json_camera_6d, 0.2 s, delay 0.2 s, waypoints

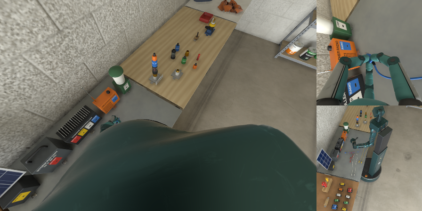R -259 95 736, 8 -36 93, -8 93 37, 5, tips 0 -9 150, 11 6 150, -9 5 151. Base. Head -25 64. Camera 786, 0 -44 -90
{"arm": {"position": [-0.259, 0.095, 0.736], "rotation": [0.994, 0.099, -0.044, -0.076, 0.928, 0.365], "gripper": 0.005, "thumb": [0.000, -0.009, 0.150], "index": [0.011, 0.006, 0.150], "middle": [-0.009, 0.005, 0.151]}, "base": [0.000, 0.000, 0.000], "head": [-0.437, 1.120]}

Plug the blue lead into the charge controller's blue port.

{"arm": {"position": [-0.264, 0.125, 0.722], "rotation": [0.995, 0.095, -0.042, -0.073, 0.928, 0.364], "gripper": 0.013, "thumb": [0.000, -0.006, 0.149], "index": [-0.020, -0.002, 0.127], "middle": [0.023, -0.004, 0.126]}, "base": [0.021, 0.000, -0.037], "head": [-0.436, 1.120]}
